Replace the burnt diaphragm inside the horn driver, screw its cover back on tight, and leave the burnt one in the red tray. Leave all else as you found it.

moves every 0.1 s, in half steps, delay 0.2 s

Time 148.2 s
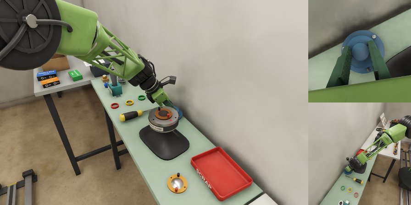C534 R519628420556581516527500404034e448514319

hold
hold
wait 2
R500484500
R498464499500498500527
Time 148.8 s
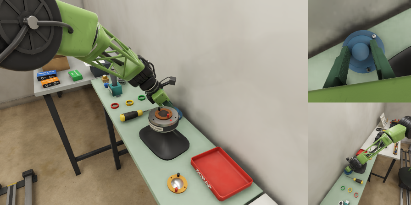C534 R519628420556581516527500404041e448514319

R497440494500496500500
R497424489500492500500
R491414479500490500500
R486412469500488500500
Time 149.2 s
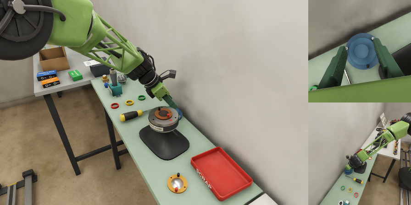C534 R519616418555581518530500405067e447506314

R480416456499486502500
R478426443499486502500
R474438434500486500500
R469450426500486500500
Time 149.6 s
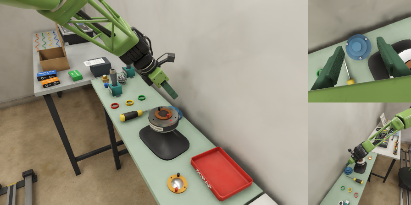C534 R515598409553582523540501408068e443487302

R466464420499484502500
R465476417499484502500
R467490418500484500500
R469500426498486499500
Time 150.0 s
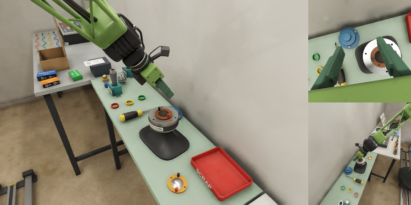C534 R508589392550581530550501414068e439470287

R477508445497488501500
R483510465499492502500
R494508483
R499502495
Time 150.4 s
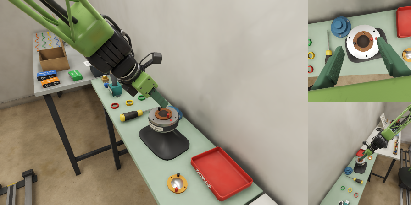C534 R502590379547581534558500419068e437462278

hold
hold
R511512509
R522526518500498500500
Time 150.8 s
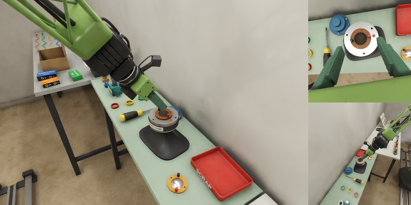C534 R502590378547582534558500419068e437462278

R531542523
R531548523
R522542518
R509530508
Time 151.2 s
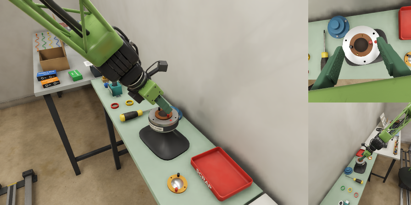C534 R508598383547582534559500419068e442469284

R502514501
hold
R500504500
R500500500
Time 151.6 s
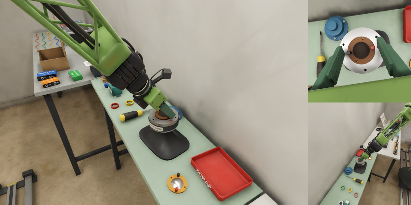C534 R509603384547582534559500419068e444471286

R500500500498500499484
R500500500
hold
hold
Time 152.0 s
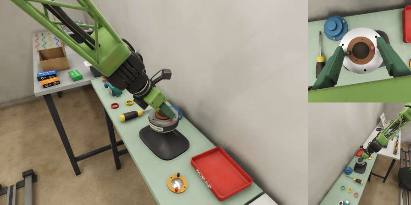C534 R509603384547582534559500419058e444472286

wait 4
R501482498
R507468492500504500500
R530470469502510501500
R555486446500516500500
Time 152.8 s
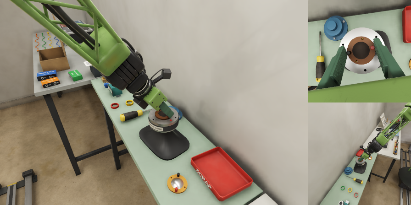C534 R509600383547582534559500419056e443470285

R567500433500516500500
R568514431500512500500
R571528430500512500500
R569532429500512500500
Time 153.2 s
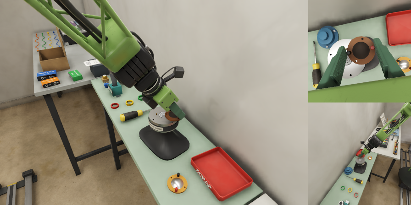C534 R521598371550581529550500413056e450468279

R565534432498510499500
R567536433498510499500
R562540437500510500500
R557540443500510500500
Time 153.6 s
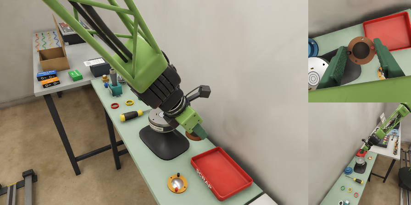C534 R536605356552582525543500410056e460470275

R540532459500508500500
R525522473500506500500
R511508485
R505502496
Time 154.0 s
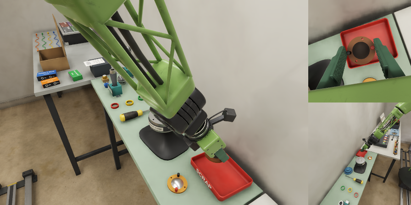C534 R547613345554582521537500407056e468473273

hold
hold
R508518502
R514538504
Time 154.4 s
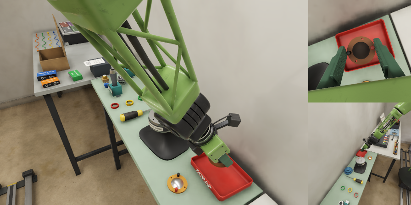C534 R548614344554582521536500407056e468473273

R516562505
R512570503
R510558503
R503538502
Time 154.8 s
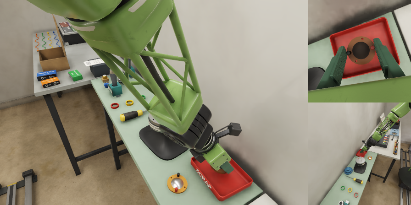C534 R551626345554582521536500407056e474481278

R497518501
R499510502500500500512
R500502500
hold
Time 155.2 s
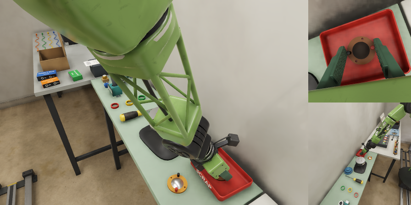C534 R551631345554582521536500407058e476485281

hold
hold
hold
R498482499
R495464497500500500503
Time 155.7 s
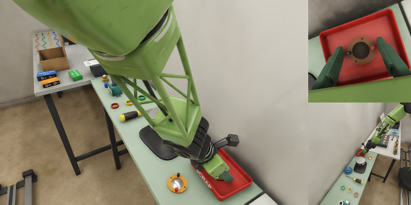C534 R551632345554582521536500407068e476485281

R476452493499496502500
R452456486498494503500
R427468478498494503500
R409488473498494503500
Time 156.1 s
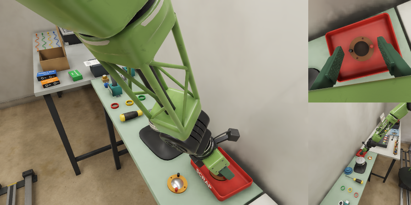C534 R548624344553582522538500407071e470477276

R403500471498496503500
R404500470499496502500
R408504472498496503500
R416506474498496503500
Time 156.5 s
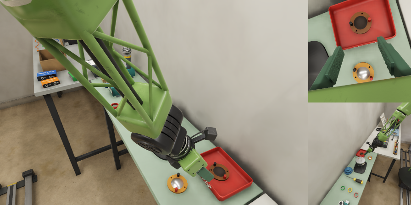C534 R528621338550583523541500409071e460469274

R436504479
R459502487499498502500
R480502495
hold
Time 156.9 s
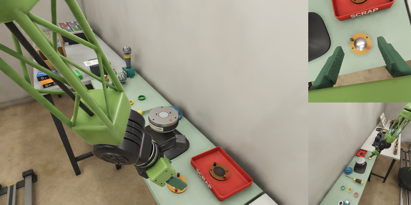C534 R512621333549584523544500410071e452465274

hold
hold
R513512505500500500497
R525526512
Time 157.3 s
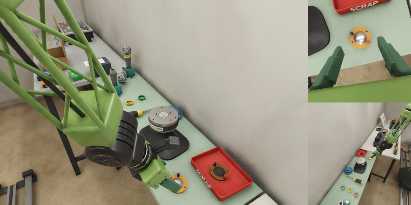C534 R510622333548584523544500410071e452465274

R534542517
R532546516501500503500
R523542511
R511530504
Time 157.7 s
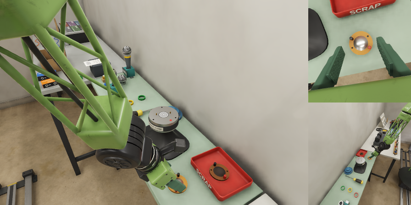C534 R516628336548585523544500410068e459472279

R503516502
hold
R500502500
R500502500501500498486
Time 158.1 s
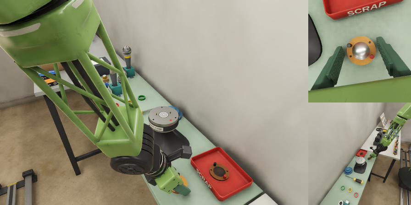C534 R518634336547585524544500410067e461475281

hold
R500502500500500500500
hold
hold
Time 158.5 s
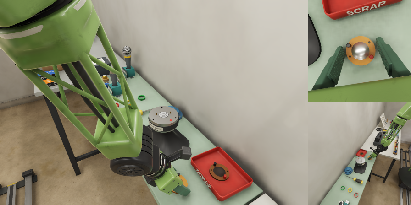C534 R518634336548584524544500410059e461476281

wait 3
R499480502500498500500
R500458504502496501500
R496430514503486502500
R495412532506476501500
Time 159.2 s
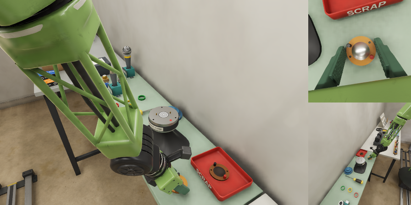C534 R518631337548585524545500411059e460473279

R489404551507470500500
R485408570507466500500
R481418588507462500500
R479428599506460497500
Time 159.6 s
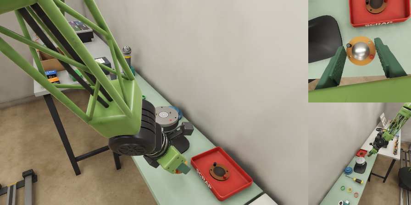C534 R516612345542583536561504421059e454462269

R478444610503458495500
R477458614500454496500
R478480610495452497500
R479500599492452498500
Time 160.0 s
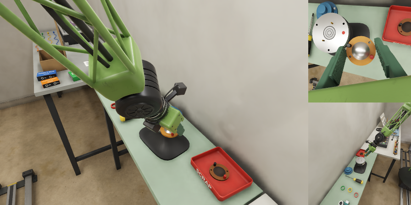C534 R511599367530581550582504443059e451462271

R484518567491462499500
R494526531493476500500
R498518508497488501500
R501508503
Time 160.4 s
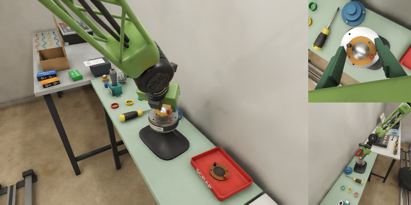C534 R507600384515584552596501472059e454470279

hold
hold
hold
hold
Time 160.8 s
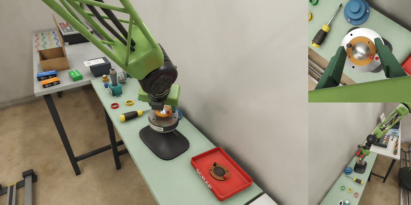C534 R507601385513585552597501474059e454470279

R500508500
R500516500500502500500
R502518501
R500514500
hold
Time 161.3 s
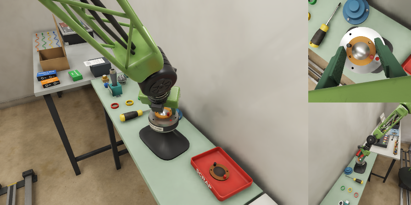C534 R508604385513585552596501474059e455471280

R500502500
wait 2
R500502500500500500510
R500502500500500500509
hold
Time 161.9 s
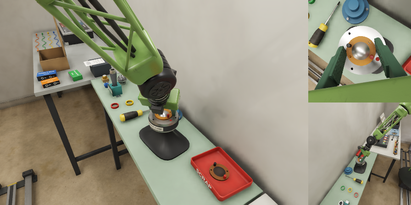C534 R507605385513585552596501474059e455472280

hold
R503496502
R502482501
R499468490
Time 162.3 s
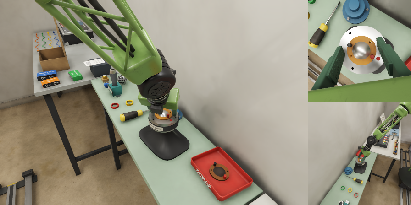C534 R507604385514585552596501474067e455471280

R493458473
R491460467
R490472469
R493488480
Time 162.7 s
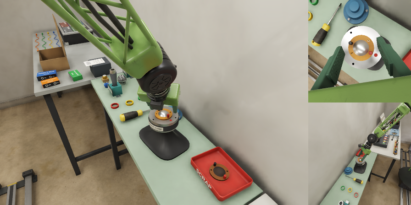C534 R507597381514584552596501474068e452466274

hold
hold
R500502500
hold
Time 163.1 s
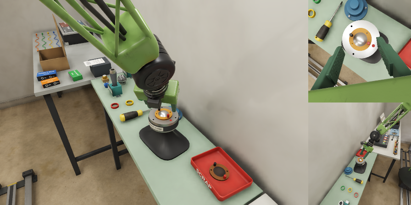C534 R506594378514584552596501474068e451464272

R501494505503504499492
R503482515508508498500
R504468533515518495500
R508458551521528491500
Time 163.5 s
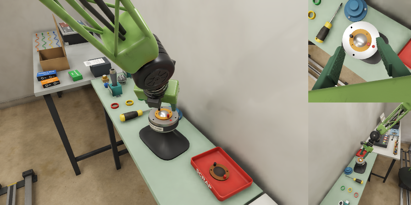C534 R506593379516583554596501471060e451463272

R505462554521530491500
R504476537515522495500
R504490521507512495500
R505498512504508498500
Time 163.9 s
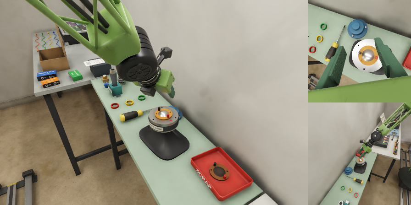C534 R507586389531574560588501453060e446463275

R501502510501508498500
R501504510500508500500
R500502512500508500500
R503500511500508500500
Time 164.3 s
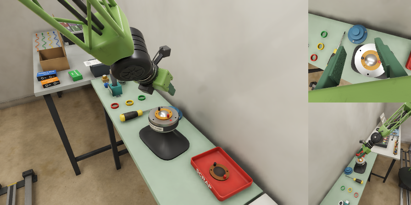C534 R507586391535572560585502448060e445464277

R502498513498508499500
R502500513499508497500
R500500512501508498500
R503500511503508499500
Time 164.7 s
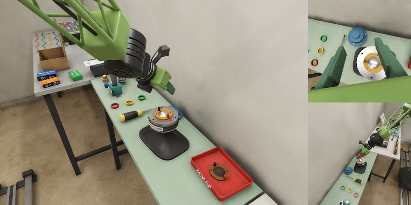C534 R508586394539571558582501443060e443465279

R502498513503508499500
R502500513503508499500
R501500510503508499500
R501500510501506498500
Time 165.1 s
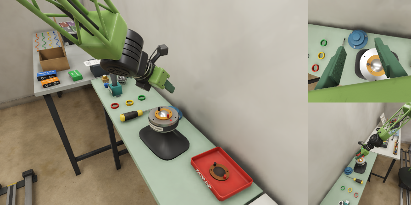C534 R508586396543570557579502438060e442467281

R502502513501508498500
R504518525501518498500
R506534538500528500500
R506544545499532502500
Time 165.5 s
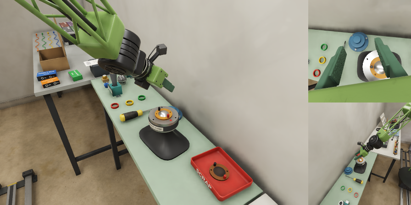C534 R509587400549569553573502432060e441470285

R508556546495536504500
R506574550493540508500
R505584547492538509500
R504578537492532509500
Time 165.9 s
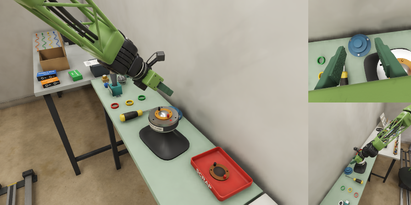C534 R510600410558573536552501414060e440485301

R502562524494522510500
R502544517496514507500
R502520508498508503500
R500508504
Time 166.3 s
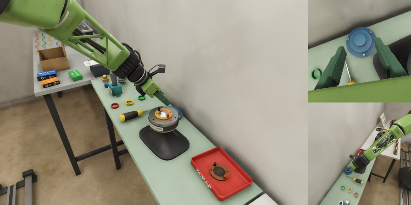C534 R511614416558578522535500406060e441500313

R500500500
hold
R500500500500500500486
R510508503
R521520508
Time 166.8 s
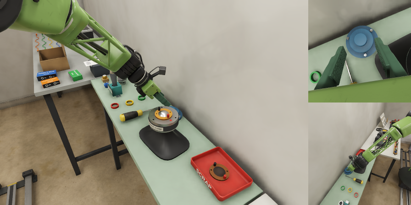C534 R511615417558579521534500406060e441501313

R532536512
R539546513
R531546511
R515534506
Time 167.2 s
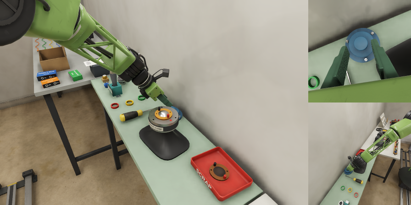C534 R516621419558579520534500406046e446508316

R503518502
R500510500
R500504500
R500500500
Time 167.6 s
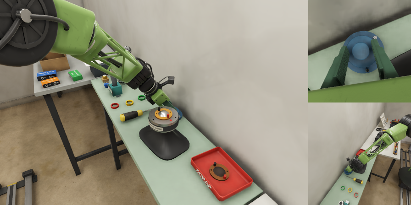C534 R520628420558579520534500406046e448512318

hold
R500498500502498501460
R500500500502498501460
R500500500500500500460
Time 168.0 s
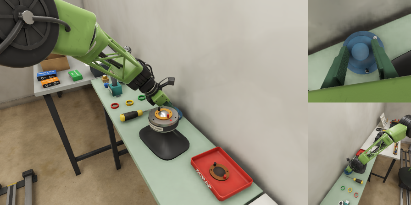C534 R519628420558579521534500406046e448512318

hold
hold
R500500500500500500460
R500500500500500500490
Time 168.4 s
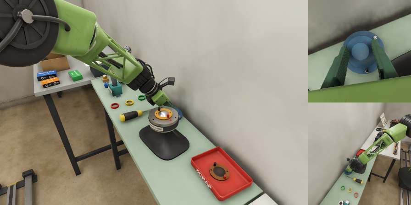C534 R519628420558579521534500406037e448512318

R500500500500500500490
R500500500500500500490
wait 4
R500482500
R498462499
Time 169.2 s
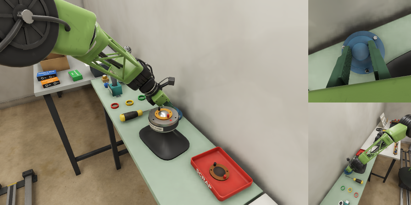C534 R519628420558579521534500406034e448512318

R496434495500498500500
R496418491500496500500
R493406484500496500500
R490402478500494500500
